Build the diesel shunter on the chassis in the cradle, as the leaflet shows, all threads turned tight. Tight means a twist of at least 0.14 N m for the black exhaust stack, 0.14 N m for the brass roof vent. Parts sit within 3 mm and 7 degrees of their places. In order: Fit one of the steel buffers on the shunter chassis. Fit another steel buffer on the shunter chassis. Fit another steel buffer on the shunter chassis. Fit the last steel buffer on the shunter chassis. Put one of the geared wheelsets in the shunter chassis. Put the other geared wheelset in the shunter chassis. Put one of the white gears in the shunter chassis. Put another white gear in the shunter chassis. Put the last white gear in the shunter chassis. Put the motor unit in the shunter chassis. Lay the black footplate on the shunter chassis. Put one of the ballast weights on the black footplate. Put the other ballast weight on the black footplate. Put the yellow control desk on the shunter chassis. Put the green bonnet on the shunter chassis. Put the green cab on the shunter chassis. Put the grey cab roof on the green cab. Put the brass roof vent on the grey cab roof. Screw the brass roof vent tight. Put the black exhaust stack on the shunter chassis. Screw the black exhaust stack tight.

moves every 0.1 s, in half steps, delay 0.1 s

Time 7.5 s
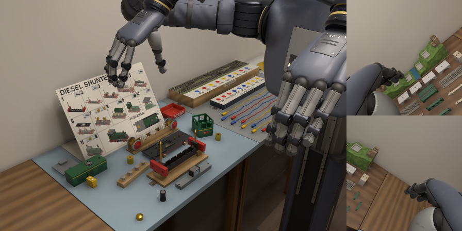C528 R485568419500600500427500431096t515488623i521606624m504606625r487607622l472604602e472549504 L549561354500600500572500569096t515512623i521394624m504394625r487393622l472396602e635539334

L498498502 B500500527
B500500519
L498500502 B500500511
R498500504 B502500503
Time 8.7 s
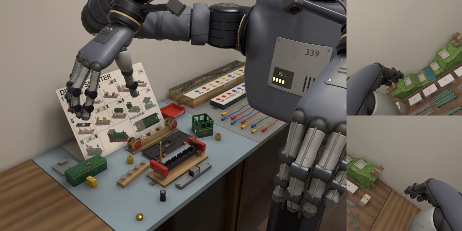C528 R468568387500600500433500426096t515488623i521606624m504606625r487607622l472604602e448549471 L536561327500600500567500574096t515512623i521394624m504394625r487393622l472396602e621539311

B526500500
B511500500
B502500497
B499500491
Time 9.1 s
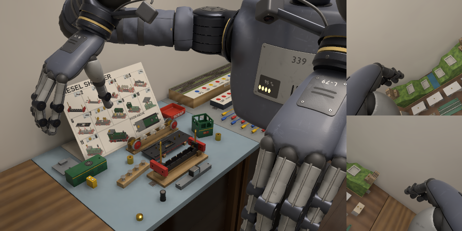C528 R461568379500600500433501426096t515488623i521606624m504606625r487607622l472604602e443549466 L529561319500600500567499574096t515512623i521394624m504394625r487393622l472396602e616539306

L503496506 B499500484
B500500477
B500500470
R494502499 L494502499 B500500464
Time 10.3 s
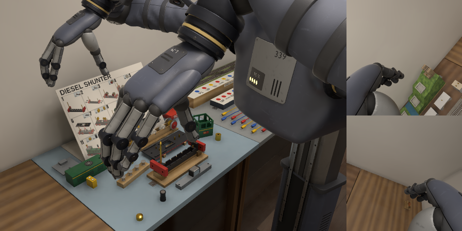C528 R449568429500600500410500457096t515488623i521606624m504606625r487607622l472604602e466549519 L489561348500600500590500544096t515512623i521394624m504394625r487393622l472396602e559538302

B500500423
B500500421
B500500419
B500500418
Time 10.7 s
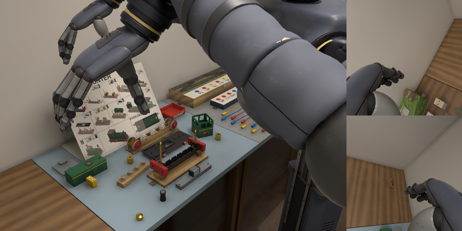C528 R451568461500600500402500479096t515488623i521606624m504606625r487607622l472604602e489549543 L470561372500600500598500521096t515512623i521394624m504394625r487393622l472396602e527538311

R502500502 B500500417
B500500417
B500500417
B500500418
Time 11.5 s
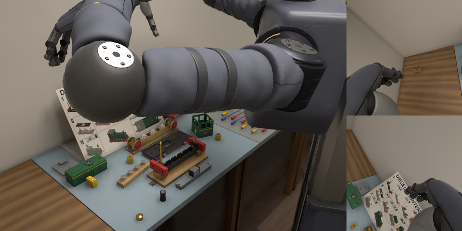C528 R478568520500600500404500529096t515488623i521606624m504606625r487607622l472604602e551550574 L452561433500600500596500471096t515512623i521394624m504394625r487393622l472396602e473538351

R500498498 B500500432
B500500436
B500500440
B500500445
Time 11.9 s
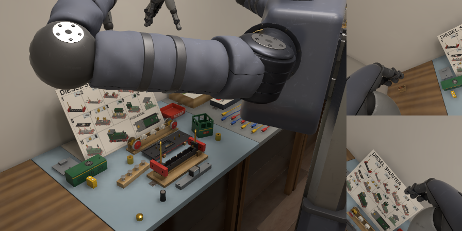C528 R497568539500600500412500548096t515488623i521606624m504606625r487607622l472604602e578549577 L454560459500600500588500452096t515512623i521394624m504394625r487393622l472396602e458538374

B500500450
B500500456
L498500498 B500500462
R498500498 B500500469
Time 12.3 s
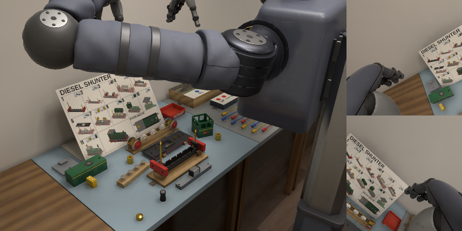C528 R513568550500600500420500561096t515488623i521606624m504606625r487607622l472604602e598549575 L459560477500600500580500440096t515512623i521394624m504394625r487393622l472396602e450538392

B500500475
B500500481
L500500498 B500500488
R498500498 L500500496 B500500495
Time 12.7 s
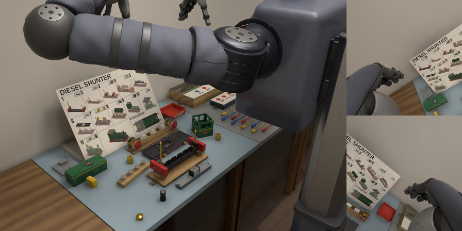C528 R521568554500600500425500566096t515488623i521606624m504606625r487607622l472604602e606549574 L462561486500600500575500434096t515512623i521394624m504394625r487393622l472396602e448538400

hold
L498500498
hold
hold
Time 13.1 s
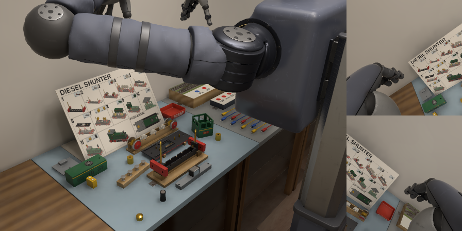C528 R521568554500600500425500567096t515488623i521606624m504606625r487607622l472604602e606549574 L462561486500600500575500434096t515512623i521394624m504394625r487393622l472396602e448539400

hold
hold
Ri498500500m500487500r500495501
Ri496500500m500461491r500472499l501485506
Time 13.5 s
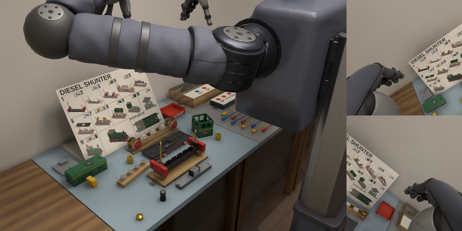C528 R521568554500600500425500566096t515488623i521606624m504606625r487607622l472604602e606549574 L462561486500600500575500434096t515512623i521394624m504394625r487393622l472396602e448539400

Ri495500500m501444468r501440477l505454502
Rm502454454r502442452l507437477
Ri498500500m502477460r505467448l506453454
Rm501494479r503492468l504482457
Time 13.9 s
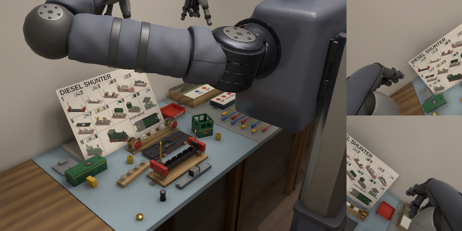C528 R521568554500600500425500566072t515488623i516604624m505546587r490542587l477546594e606549574 L462561486500600500575500434096t515512623i521394624m504394625r487393622l472396602e448539400

Rr500499492l500499479
Rr500500497l501500495
R496504496500498500500t500506501i500494501l501500498
R489516487502494496500t500512501i500489501
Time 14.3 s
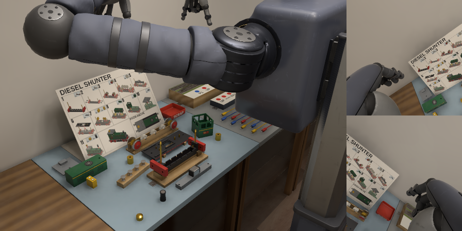C528 R521568554500600500425500566072t515488623i516605624m506544575r490540568l479538561e606550574 L462561486500600500575500434096t515512623i521394624m504394625r487393622l472396602e448539400

R479534475507488495500t500513501i500488501r500500499
R466550460511480493500t500513500i500487500
R458562449513474491500t500512500i500486500
R452570444515472490500t500513500i500487500
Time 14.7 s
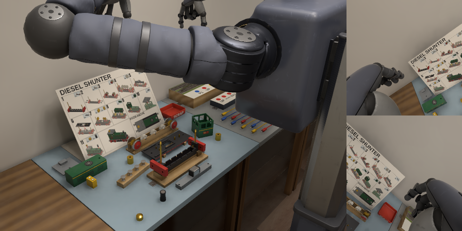C528 R515577548504600506418500557047t515504624i516589625m506544575r490540567l479539560e596553574 L462560486500600500575500434096t515512623i521394624m504394625r487393622l472396602e448539400

R452574442515472492500t500513500i500487500
R452576440515470492500t500511500i500488500
R452576440517470494500t500509500i500488500e430524482
R452576440519470494500t500508500i500496500
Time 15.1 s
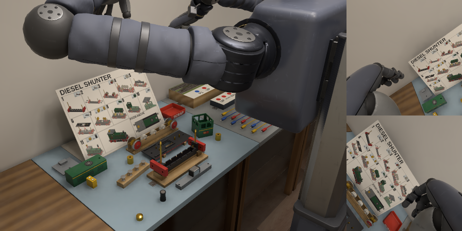C528 R505593535508598520407500537024t515519624i516572625m506543575r490540567l479539560e581559571 L462561486500600500575500434096t515512623i521394624m504394625r487393622l472396602e448539400

R452576440517470496500t500504500i499496500
R452574440517470496500t500504499i500493499m500500499r500500499l500500499
R454574440518470498500t500501500i500499500
R456576441518470500500t500504499i500496499e440530463
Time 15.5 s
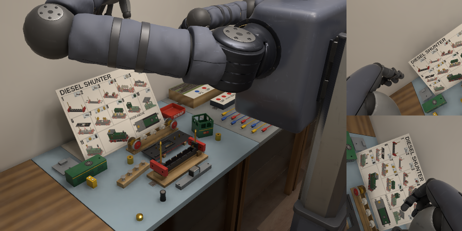C528 R494610522506594535401501515014t515525624i515565625m506543574r490540566l479539559e566566564 L462561486500600500575500434096t515512623i521394624m504394625r487393622l472396602e448539400

R456576441518470500500t501513497i502489497m500500498r500501498l500501498e442526461
R454574442518470500500t499500500i499500500m500500501r500500501l500500501
R454576442518470502500t500504499i500496499m500500499r500500499l500501500
R454576442518472504500t499494502i498508502m500500501r500500501l500500501
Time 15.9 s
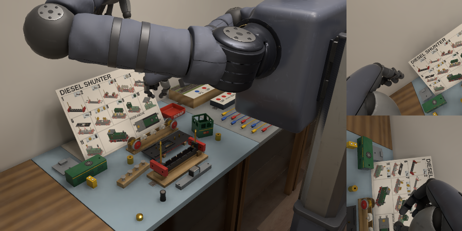C528 R484626510497587548400500492006t515531623i516561624m506543573r490540565l479539559e553573554 L462561486500600500575500434096t515512623i521394624m504394625r487393622l472396602e448539400

R456576441518472504500t500497501i499505501m500500501
R456576443518470504500e458530447
R456576443515470506500e462530445
R456576445515470508500e474546445
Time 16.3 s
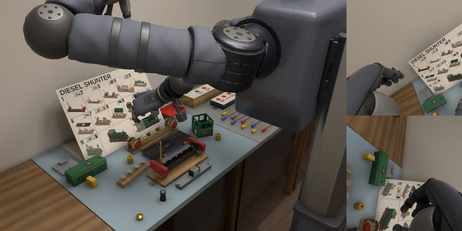C528 R473643497482580558404500470012t515527624i515566625m506543574r490540566l479539559e543581542 L462561486500600500575500434096t515512623i521394624m504394625r487393622l472396602e448539400

R458578445515470508500e494574443
R458578447515472508500e513592439
R461580451513474508500e523594438
R470582462509478507500e533590439
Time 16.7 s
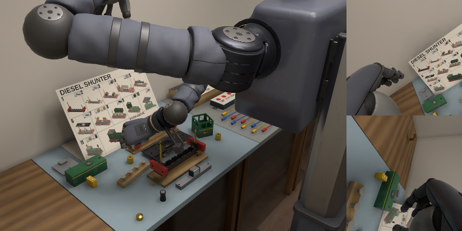C528 R463660485465571561413501450013t515527624i515566625m506543575r490540566l479539559e544599528 L462560486500600500575500434096t515512623i521394624m504394625r487393622l472396602e448538400

R481578476507486507500e536578446
R493562491e533558459
R500542502500498502500e527538477
R502520504
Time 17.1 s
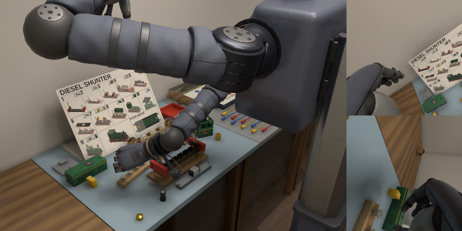C528 R459675480458567561418500443013t515527624i515566625m506543575r490540566l479539559e551612518 L462561485500600500575500434096t515512623i521394624m504394625r487393622l472396602e448539400

hold
hold
hold
hold
hold
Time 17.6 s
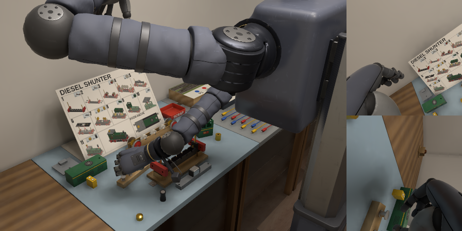C528 R459677480457567561418500442013t515527624i515566625m506543575r490540566l479539559e552612518 L462561486500600500575500434096t515512623i521394624m504394625r487393622l472396602e448539400

R500498504
hold
hold
hold
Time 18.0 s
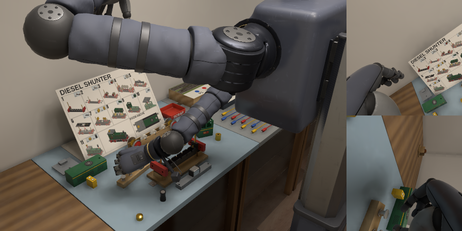C528 R459676480457567561418500443013t515527624i515566625m506543575r490540566l479539559e552612518 L462561486500600500575500434096t515512623i521394624m504394625r487393622l472396602e448539400

R500510500
R500522502e510516483
R498528502e519524476
R500530500e519526474
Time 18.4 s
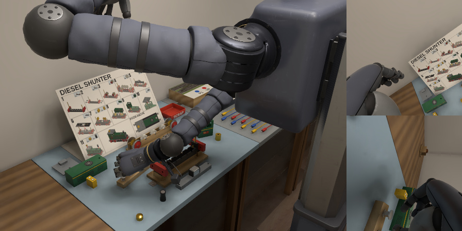C528 R459680481457567561418500443013t515527624i515566625m506543575r490540566l479539559e554615515 L462561486500600500575500434096t515512623i521394624m504394625r487393622l472396602e448538400

R500528500e515522476
R500524500e510516479
R500514500
hold
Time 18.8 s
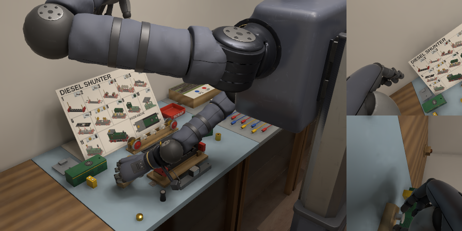C528 R459685481457567561418500443013t515527624i515566625m506543575r490540566l479539559e556618511 L462561486500600500575500434096t515512623i521394624m504394625r487393622l472396602e448539400

hold
Rt500504500i500497500
Rt500505500i500496500
Ri500496500
Rt500504500i501495500
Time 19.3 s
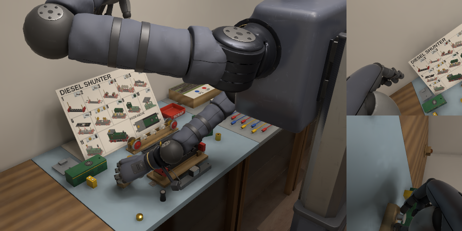C528 R459685481457567561418500443007t515531624i515563625m506543574r490540566l479539559e556618511 L462561486500600500575500434096t515512623i521394624m504394625r487393622l472396602e448539400

Rt500503500i501496500
Rt500503500i501495500
Rt500504500i500495500
Rt500501500i500499500
